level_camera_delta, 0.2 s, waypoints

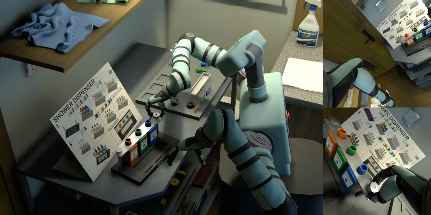R -48 1205 1505, 0 100 0, -96 0 29, 29, tips 11 19 104, 20 60 105, 6 61 105. L 56 1015 1031, 0 100 0, 99 0 -15, 81, tips 13 10 103, 18 -89 104, 3 -90 105. Base. Camera 1329, -1 61 79, 100 2 0

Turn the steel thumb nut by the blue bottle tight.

R500500500500500500501t501499500i500500500m500500500 L500500500 B500500500
